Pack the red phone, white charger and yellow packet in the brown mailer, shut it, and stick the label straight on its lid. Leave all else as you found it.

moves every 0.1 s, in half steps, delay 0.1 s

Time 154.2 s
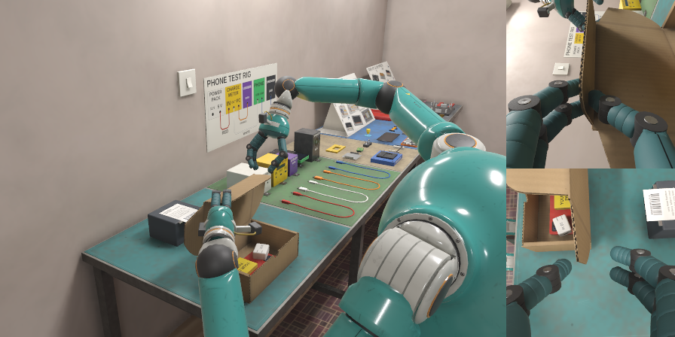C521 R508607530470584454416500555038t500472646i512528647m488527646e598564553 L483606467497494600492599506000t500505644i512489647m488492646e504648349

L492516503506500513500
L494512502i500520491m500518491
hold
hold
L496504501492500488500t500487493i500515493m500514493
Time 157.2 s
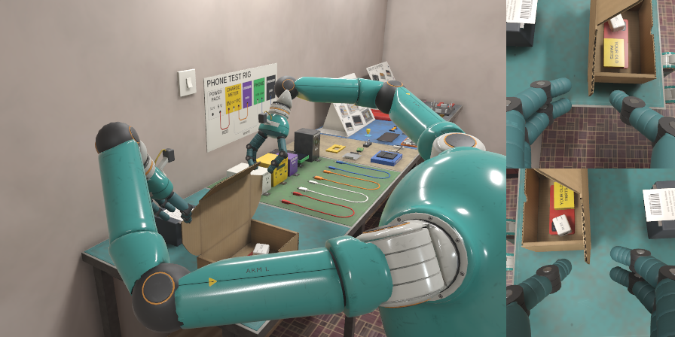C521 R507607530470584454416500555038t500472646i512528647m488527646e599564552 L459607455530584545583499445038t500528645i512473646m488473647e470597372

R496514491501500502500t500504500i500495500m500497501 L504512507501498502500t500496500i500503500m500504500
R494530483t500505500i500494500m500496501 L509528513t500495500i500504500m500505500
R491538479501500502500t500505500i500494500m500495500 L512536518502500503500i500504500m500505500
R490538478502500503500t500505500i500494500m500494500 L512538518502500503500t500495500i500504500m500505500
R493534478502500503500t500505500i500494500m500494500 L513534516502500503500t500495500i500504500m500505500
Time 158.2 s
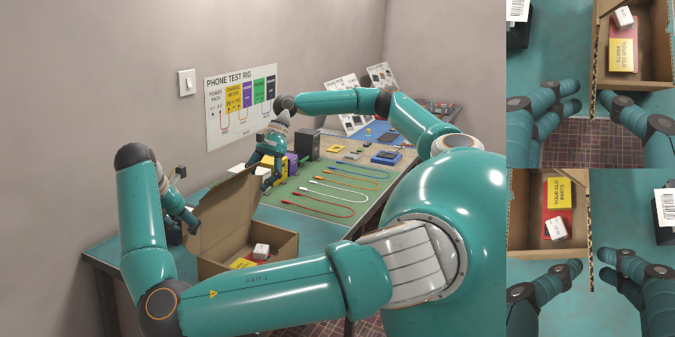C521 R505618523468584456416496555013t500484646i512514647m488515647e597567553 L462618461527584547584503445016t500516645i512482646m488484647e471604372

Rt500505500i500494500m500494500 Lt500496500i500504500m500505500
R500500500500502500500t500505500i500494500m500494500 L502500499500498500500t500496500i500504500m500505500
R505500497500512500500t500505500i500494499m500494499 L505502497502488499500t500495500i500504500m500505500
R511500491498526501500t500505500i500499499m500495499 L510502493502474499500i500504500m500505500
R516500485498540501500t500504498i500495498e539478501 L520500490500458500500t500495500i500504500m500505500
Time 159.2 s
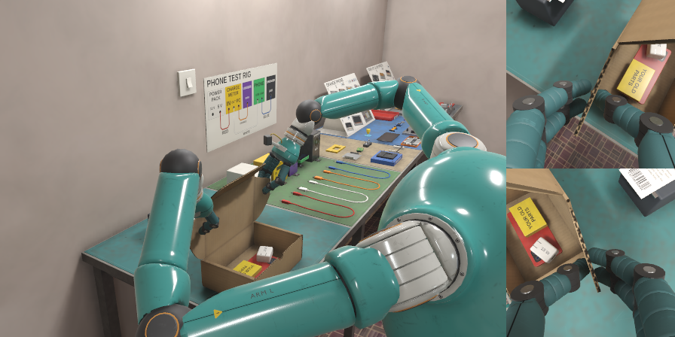C521 R509619517448583479459497591000t500492645i512505646m488510647e609561553 L470618459497583556600503499003t500511646i512493646m488489648e473605361

R502498470497560502500i500489495e474482493 L528500510501440497500t500486494i500507496m500514494e496504534
R496498469497560502500 L527502516502440499500t500482492i500509495m500519492
R491498468497560502500 L528500520503442498500t500486493i500510495m500521491
R488500470497556502500t500515493i500486494m500484493 L525500524503444498500t500488494i500512494
R487500477499542503500i500484493m500487494 L519500521502458499500m500521490
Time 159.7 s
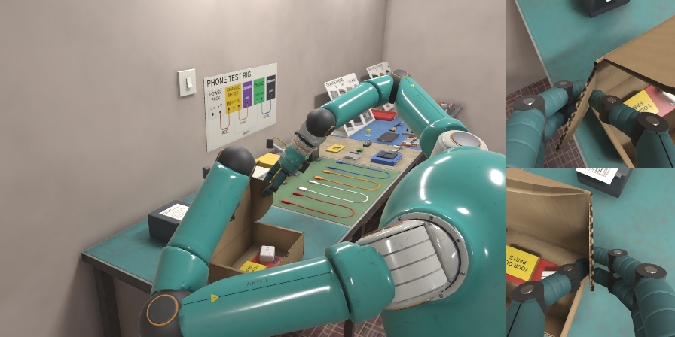C521 R509618510444582509514499599000t500492645i512508647m488506646e601556551 L476618462468582548585502553000t500506644i512494646m488487648e472606370

R491500487498524501500 L510500515501476497500
R492500488498516501500t500516492i500481491m500490495e472488487 L508500512501484497500i500513494m500519491
R491502487500514500500e465516494 L506500513502486499500
R490502485500514500500i500482492e457576511 L506500513502486499500
R491502487499512498500e455612515 L507500514500486500500e500500519
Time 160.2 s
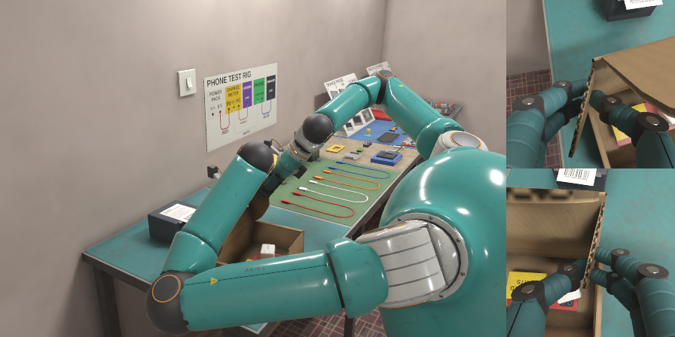C521 R507618507446582522537499593000t500492645i512511648m488505646e589556547 L478618464459582540571501571000t500506644i512493646m488489647e472606381

R492502488497512499500e454622506 L507500514500486500500t500489495i500515493m500517493e502498532
R491502487497516499500e444632491 L508500516501482497500e502498539
R493502486497520499500t500515492m500491496e439632475 L508500516501480497500
R495502489497514499500e459584477 L507500514500488500500i500517492
Re482534488
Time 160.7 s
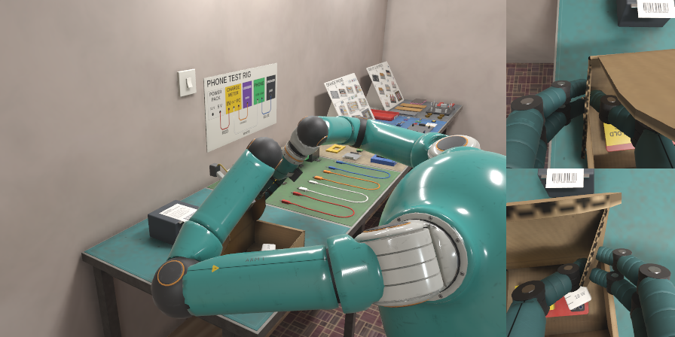C521 R506618506451582530552500585000t500492645i512512648m488505646e576588547 L479618466453582533557501582000t500506644i512491646m488491647e472605389

hold
L505500508501502497500
hold
hold
R507502496500484500500t500512494i500483493m500493497 L506500501498510497500t500492495i500515493m500511495e494488487
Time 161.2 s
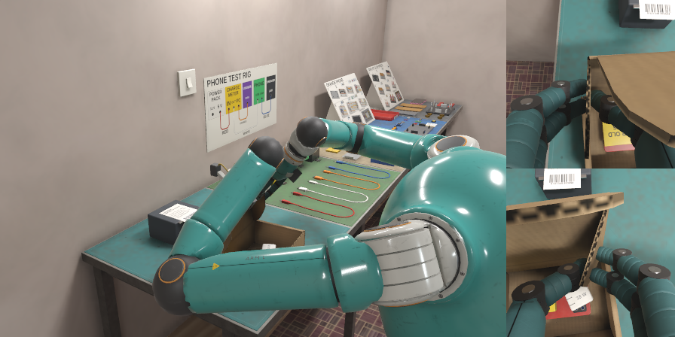C521 R506618506451581531554500584000t500492645i512512648m488505646e575592546 L479618466452582532556500583000t500506645i512491646m488491647e473605390

R514504500502472499500t500505498i500493498m500497499 L507498493497520495500t500497499i500506498m500504499e490476470
R522504505502464499500t500499500i500501500m500501500 L508498487497528495500t500501500i500499500m500499500e490482456
R524504508502460499500t500498500i500502500m500502500 L508498483498534497500t500502500i500498500m500498500
R521502515501454497500t500497500i500503500m500503500 L507498481500542500500t500503500i500496500m500497499
R517502522501448497500t500496500i500504500m500503500 L503498479501550504500t500504500i500496500m500498499
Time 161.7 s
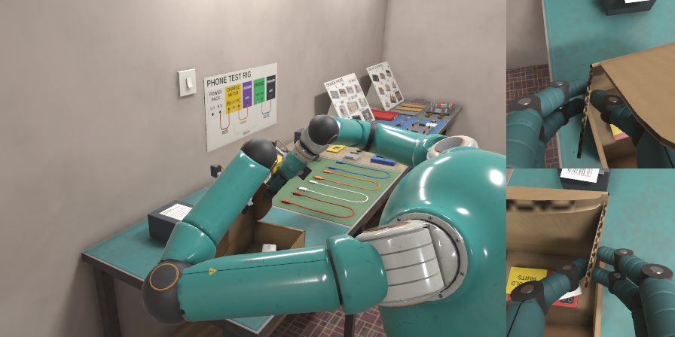C521 R510618507444581520532499595002t500491646i512514649m488507647e586592551 L480618463461584539570500571001t500507645i512489647m488488648e471601381

R513500527502448499500t500489500i500509499m500512499 L501496476502548506500t500512500i500489500m500491499
R510496527502452499500t500482500i500515499m500520499 L501492473502542506500t500520500i500482500m500483498
R514484525502458499500t500482500i500514499m500520500 L503480467499534503500t500519500m500482499
R520472523502466499500i500510499m500513500 L503466460500528500500m500489500
R528462520502474499500i500504499 L504456459500524500500t500506500
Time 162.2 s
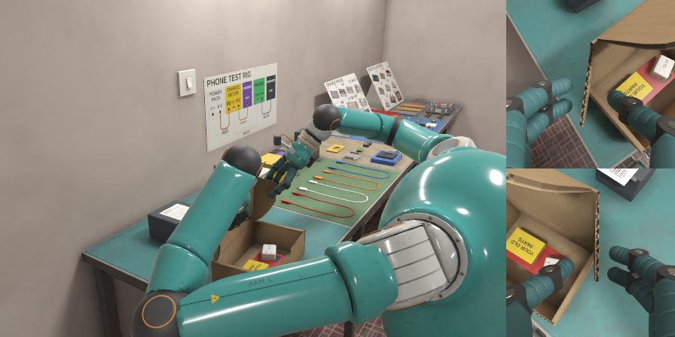C521 R514616513442581493484497599038t500472646i512528647m488527646e606590556 L482614455478582553594504534039t500528645i512472647m488471646e472601363

R531456518502480499500m500502500 L502456463499524503500
R520460520502476503500 L489466479504534507500e510500465
R506470520504464509500 L475478498509544511500e511520469
R491482520505454516500 L465490509512552514500e510528479
R480492520505448518500 L460492516515554516500
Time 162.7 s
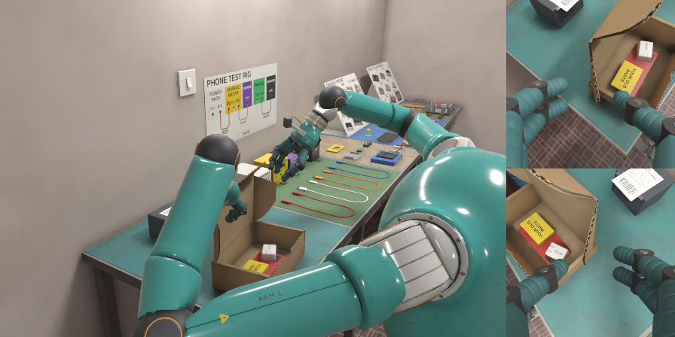C521 R519606518442579479457493590044t500469646i512530647m488530646e617584557 L479605450491578562600509502045t500531645i512470646m488469646e474599352

R474494519506444520500 L460492519516556518500
R473496517509444521500 L462494518516556518500
R473496517509444521500 L463498517516554518500
R475498516506444520500 L467506515515554519500
R479510516506444520500 L473528510515556519500
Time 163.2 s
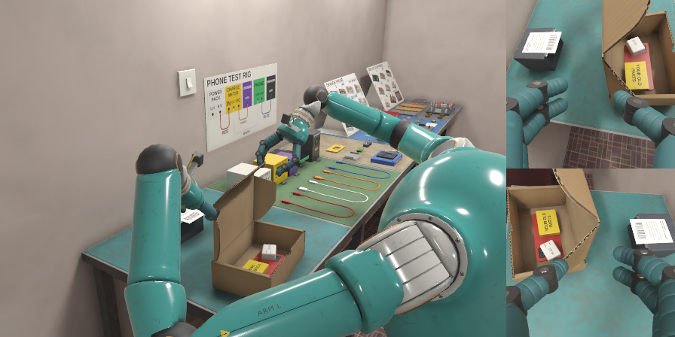C521 R512604522446570453420477556044t500469646i512530647m488530646e612593557 L469604455515568571585528455045t500531645i512470646m488469646e475607353

R486524512509444521500 L486546507515554516500
R493536507509444521500 L502546511512540514500
R496542501508448519500 L516536518508526509500
R491538482503466512500 L530524521503514505500
R483528466502484506500 L536512519
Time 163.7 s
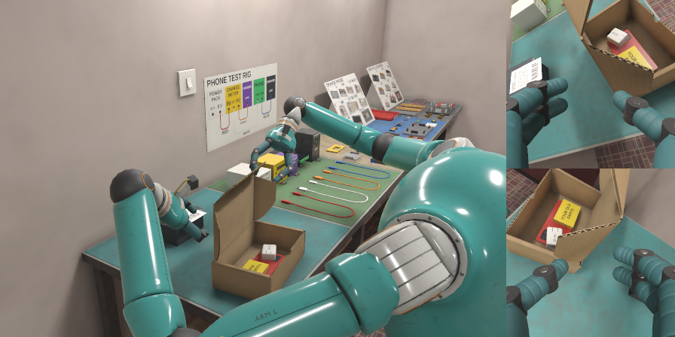C521 R510612524463564433409459510044t500469646i512530647m488530646e599603554 L469614458535564569559542431045t500531645i512470646m488469646e476615360

R484516460502494503500 L535504518
R487508461e491502497 L532504520
R490506463 L530504521
R492504469 L528502520
R494504473 L524504518t500500501
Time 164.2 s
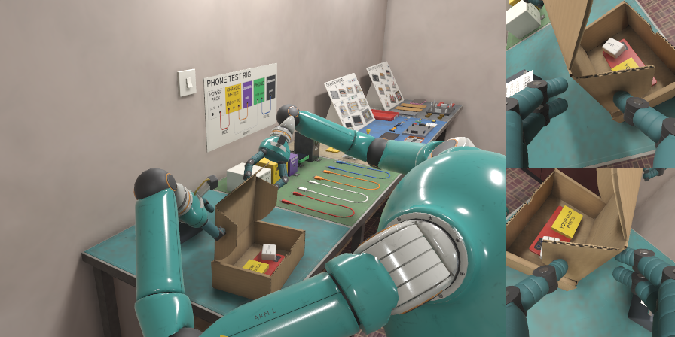C521 R506615513465564432410457506045t500468646i512531647m488530646e595606552 L478615463535564568558543430045t500532645i512470646m488469646e477618363

R494502476 L519502514
R497500485 L513502508
hold
R500500500 L501500502
hold
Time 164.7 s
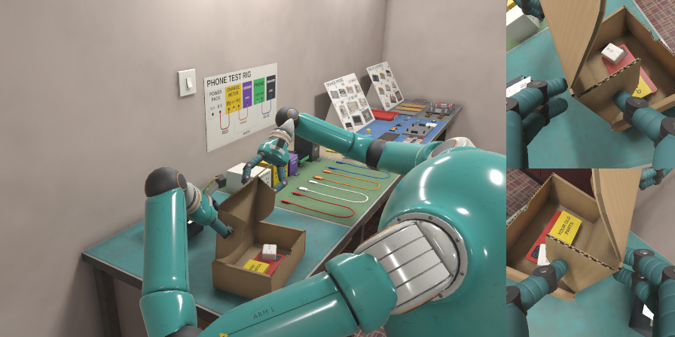C521 R505616509465564432410457506045t500468646i512531647m488530646e594607551 L482616466535564568558543430045t500532646i512470646m488469646e477618365

R502502499 L503502501
R510508493 L511508495
R518514488500498500500t500500499 L522514490500498500500
R525518486 L527516487500496500500
R526520485500498500500 L529518486
R526522485 L532520486500498500500
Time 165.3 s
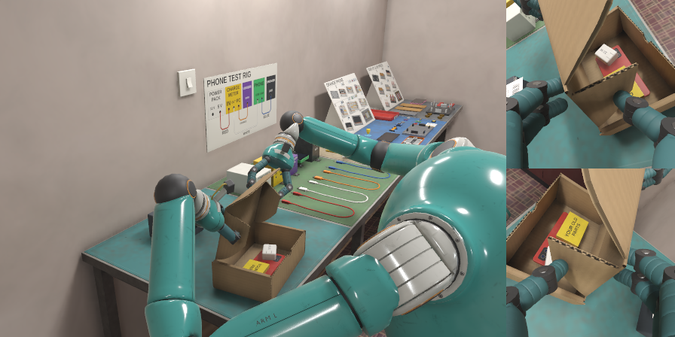C521 R509619507465564432410457505045t500469645i512532647m488530646e597609552 L486619463534564569559543431045t500532646i512470646m488469646e478620362

R526526485499498498500i500498500 L532522486500498500500
R526530485t500503500i500495499m500497500 L530526488t500500499
R525532486500498500500t500505500i500493499m500495500 L527532487
R522536490t500506499m500495499 L523536487
R521538496t500504499 L517538486
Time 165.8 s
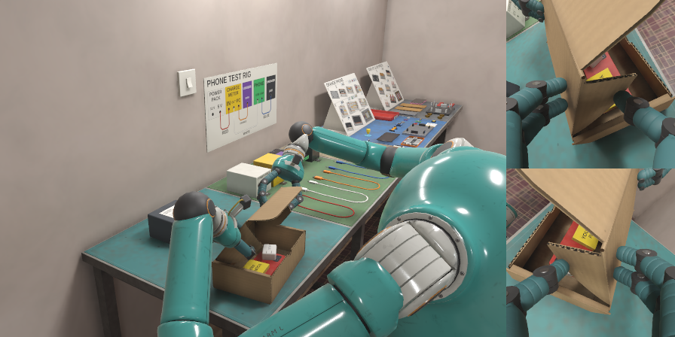C521 R516626503466564431410457504043t500470645i512532646m488530647e604612552 L494626460533564569559543432046t500532645i512469646m488469646e482625355

R518534502t500501500i500497500m500497499 L510532486
R513526508t500498501i500501500m500497500 L503524486t500496500i500503500m500503500
R507516507t500497501i500503500m500497500 L499514491t500494499i500504499m500505499
Ri500502500m500497500
Lt500495499i500503499m500506499
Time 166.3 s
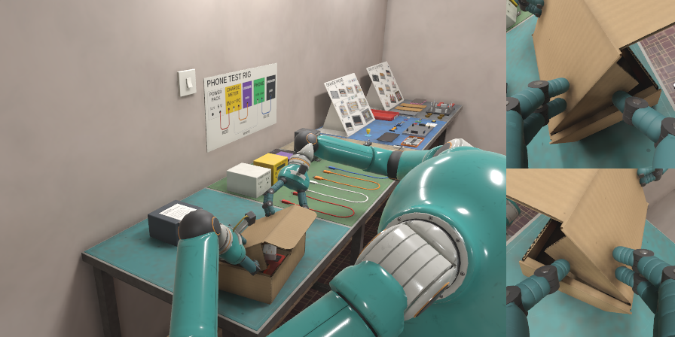C521 R520632504467564431410457503044t500470645i512530646m488533647e610615552 L496632456533564569559543432043t500530645i512472646m488468647e486629350

Rt500499500m500497500 Lt500498500i500501500
Lm500504500
Lt500500501i500499501m500503500
R503494508t500498500i500502500m500498499 Lt500501500
R510480522499502496500t500491501i500509501m500506500 Lt500502501i500498501m500502500
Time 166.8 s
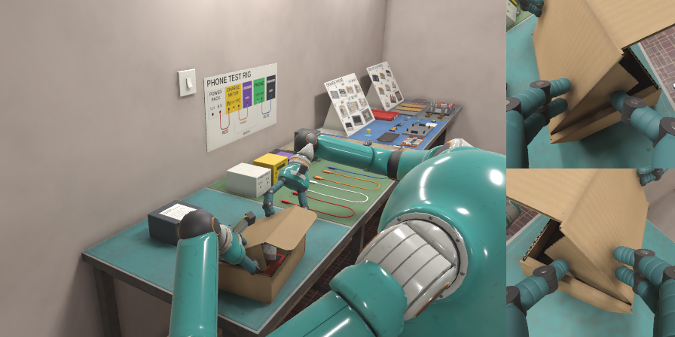C521 R520632504467564431410457503045t500469645i512531646m488533647e610615552 L496632456533564569559543432041t500528645i512472646m488469647e486628350

R513464527496508486500t500484501i500516501m500514500 Lt500503500i500497500m500501500
R514456522493518467500t500483500i500517500m500517500 Lt500503500i500497500m500501500
R515458512490526452500 Lt500503500m500501500
R514462503488530446500e482450512 Lm500501500
R514466496487530444500e479456509 L498502501
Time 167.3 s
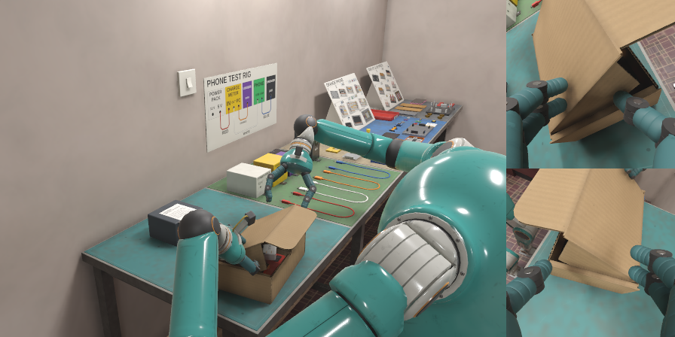C521 R524623509475568431403484520079t500451646i512548647m488548647e609607554 L496632456533564569559543432046t500532645i512469646m488468647e486628350

R513468491486530445500e479464504 L491506504500498500500t500501500
R502474470489526454500 L483510506
R486488438496518472500 L481510508
R472498413498510487500 L483510506
R465504406 L484510505
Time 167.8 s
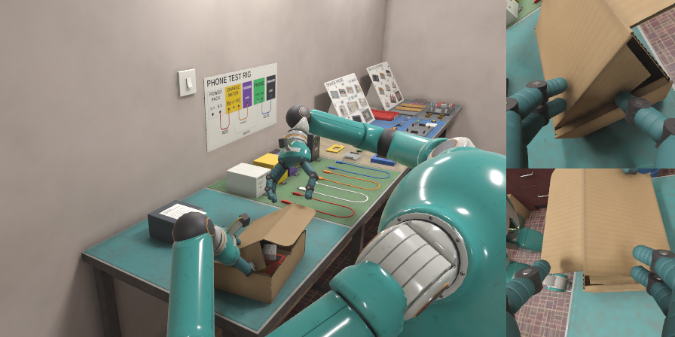C521 R524616499487570430412525541082t500450645i512549647m488549647e602599555 L492634458533564569560543432048t500534645i512469646m488468647e486629351

R464508409499500503500 L487510506m500502499
R467512416501500504500 L487512506t500500501m500503499
R471516433 L489516505
R478520455 L493520504
R486518475 L495520503m500502500
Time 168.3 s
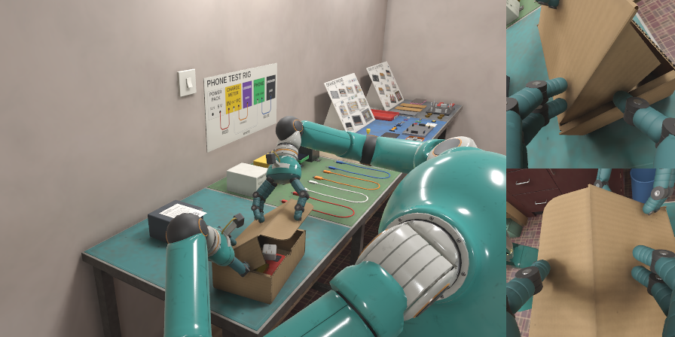C521 R515619477486570430412523542083t500450645i512549646m488550646e586603550 L490635458534564569560542432045t500531645i512469646m488469646e485629352

R493510490 L493520504499498503500
hold
Rm500497500 Lt500504502
Rm500497501
R500508500505500511500t500510500i500491500m500490500 L493518504t500505502m500502501
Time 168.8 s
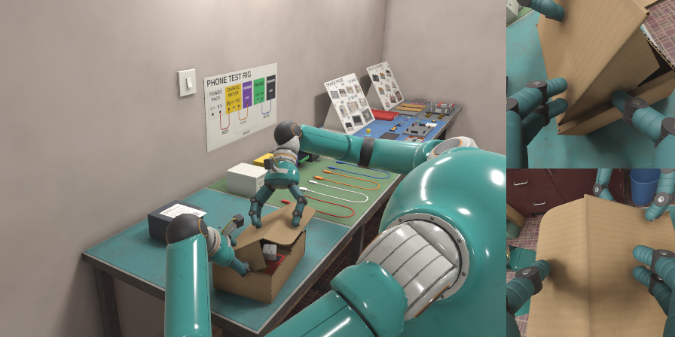C521 R514621475485570430412523542083t500450645i512549646m488551646e584604549 L491635458534564569560541432044t500530645i512469646m488469646e486629352

R502518496515500531500t500512500i500488500m500487500 L493516504
R502520496518500538500i500488500 L493514504t500506502
R498516501517500537500i500488500m500488500 L493512504m500499500
R497514502514502529500t500505500i500488500m500501500 L493510504t500506502
R495510503510502522500t500503500i500493500m500500501 L495512503
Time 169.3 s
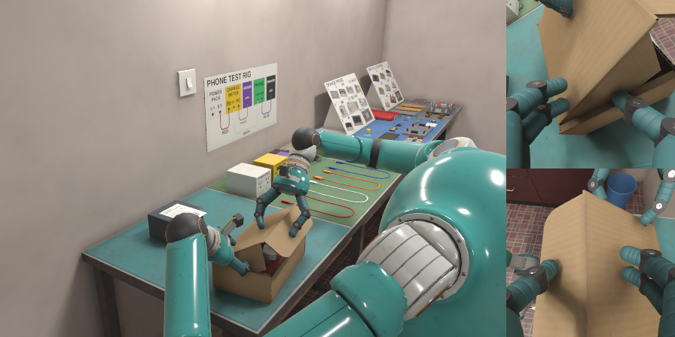C521 R515625474465572440410492543061t500458646i512535647m488539646e591605551 L490634459534564569561541432045t500531646i512469646m488470647e485629352

R495506503508500519500t500504500i500500499m500498500e518498505 Lt500505501
R495506503509500518500t500505500i500502500m500495500 Lt500505501
R493506504509500518500i500502500
R493506504508500516500
R493504504508500516500
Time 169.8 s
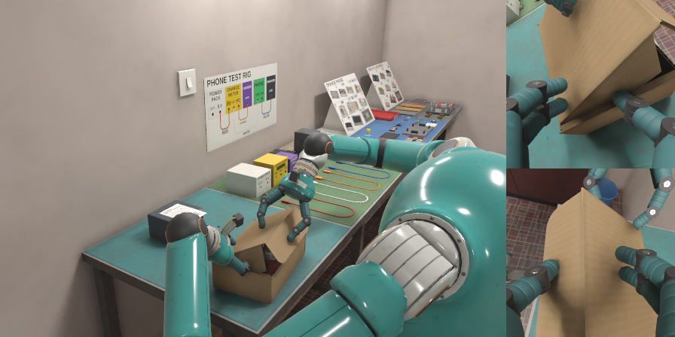C521 R515626474453569445413473541057t500460646i512532646m488536647e596606552 L490634459533564569560542432046t500532646i512469646m488469647e485629352

R493504504509502518500 Lt500506501
R493504504508502519500
R492504505508500519500
R492504505510500520500
R491504504510502520500
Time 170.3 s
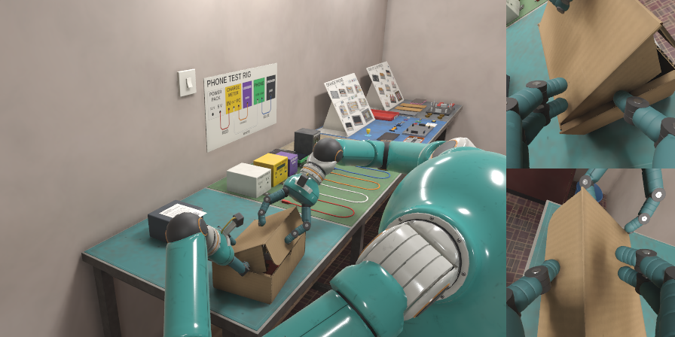C521 R514626474442564450419456539056t500460646i512532646m488536647e599607553 L490634459533564569560542432046t500532646i512469646m488469647e485629352

R492504505509502518500 Lt500506500
R493504504507500514500
R493504504504500509500
hold
R493504504501502502500
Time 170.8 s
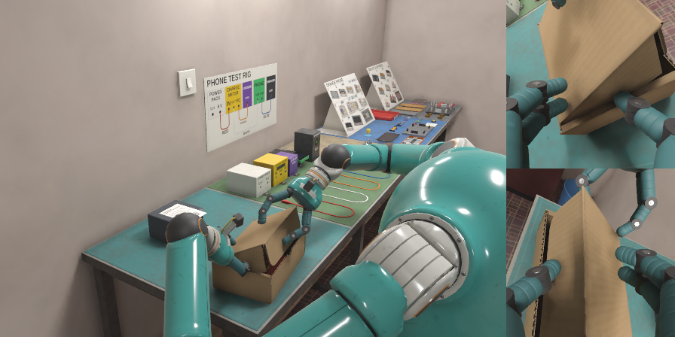C521 R514626475434559454425445536055t500461645i512532646m488536647e602610553 L490634459533564569560542432046t500532645i512469646m488469647e485629352

hold
Lt500506502
hold
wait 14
Lt500505502
hold
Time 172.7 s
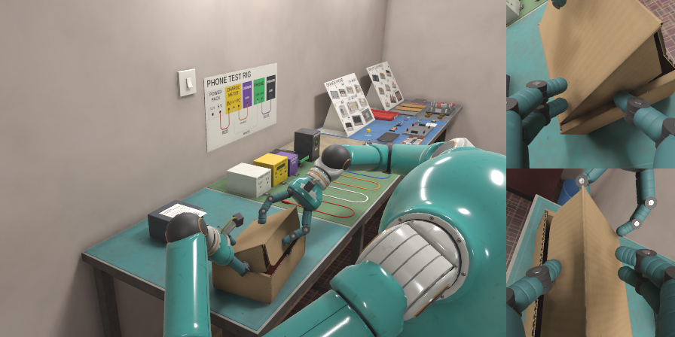C521 R514626475434559454425444536055t500462645i512532646m488536647e602610553 L490634459533564569560542432046t500532645i512469646m488469647e485629352

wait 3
Lt500506501
hold
hold
Lt500505500
hold
hold
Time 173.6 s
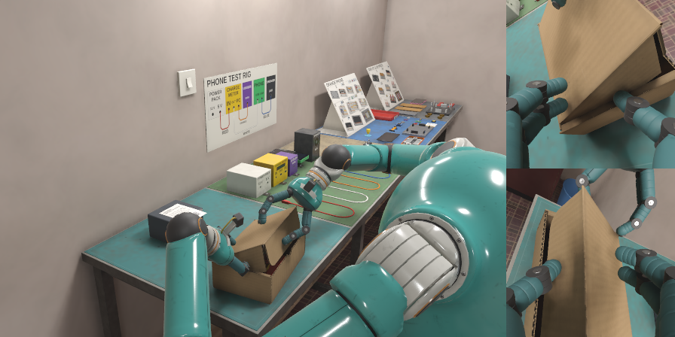C521 R514626475434559454425444536055t500462645i512532646m488536647e602610553 L490634459533564569560542432046t500532645i512469646m488469647e485629352

hold
hold
hold
hold
hold
Lt500505502
hold
hold
hold
hold
hold
Lt500505501
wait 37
Lt500505500
hold
hold
hold
Lt500504502
hold
hold
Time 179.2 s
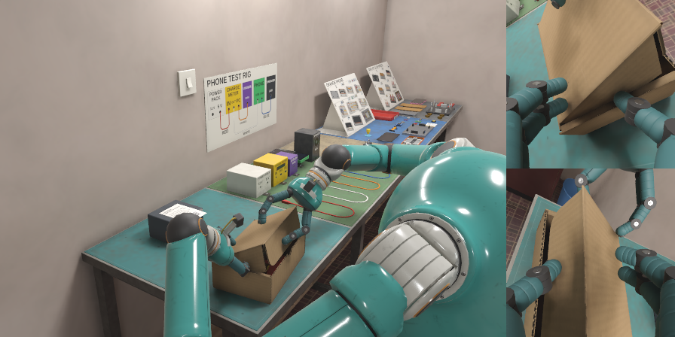C521 R514626475434559454425444536055t500462645i512532646m488536647e602610553 L490635459533564569560542432046t500532644i512469646m488469647e485629352

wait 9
Lt500505502
hold
hold
hold
hold
hold
hold
Lt500506501
hold
hold
Lt500506500
hold
hold
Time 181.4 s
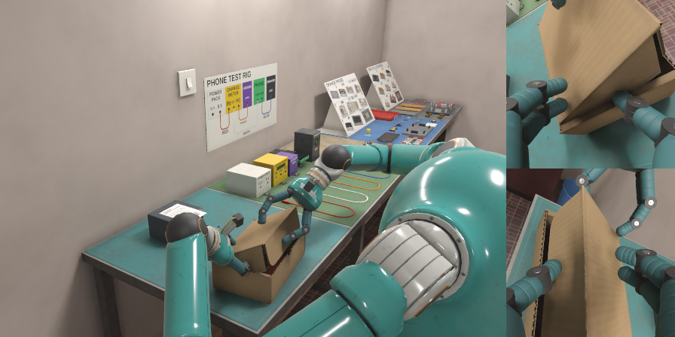C521 R514626475434559454425444536055t500462645i512532646m488536647e602610553 L490634459533564569560542432046t500532646i512469646m488469647e485629352

Lt500505501
hold
hold
hold
Lt500505502
hold
hold
hold
hold
hold
hold
hold
hold
hold
hold
hold
hold
hold
hold
Lt500505501
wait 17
L498502501500500500500
